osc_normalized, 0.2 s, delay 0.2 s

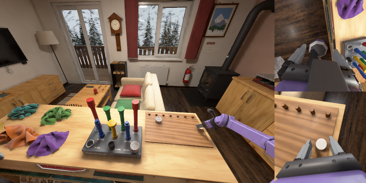R 476 -666 62, 53 4 -85, 7 -100 0, 59. L 381 464 331, 0 0 -100, 72 -69 0, 94. Base. Camera 136 -23 712, 81 -22 -54, -26 -97 0

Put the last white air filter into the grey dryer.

[0.000, 0.000, 0.000, 0.000, 0.000, 0.000, -0.25, 0.000, 0.000, 0.000, 0.000, 0.000, 0.000, -1.00, 0.000, 0.000, 0.000]
